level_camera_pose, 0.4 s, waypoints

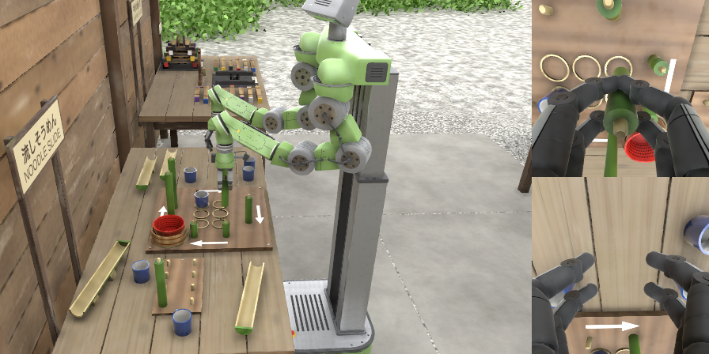R -195 955 2088, 0 100 0, 100 0 8, 51, tips 19 -33 147, 18 34 146, -18 34 146, -18 -34 147. L -128 897 1606, 0 100 -1, 8 -1 -100, 0, tips 20 3 145, 18 -6 145, -18 -4 145, -18 5 145. Base. Camera 1086, 1 47 88, 100 -3 0
R451739772500600500600500508051t500500500i500500500m500500500r500500500 L468724652500600499508499400000t500500500i500500500m500500500r500500500 B500500500

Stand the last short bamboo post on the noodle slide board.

Ri500501500 L487729685500600500508500400000t499473482i500539470m500537472r500462471
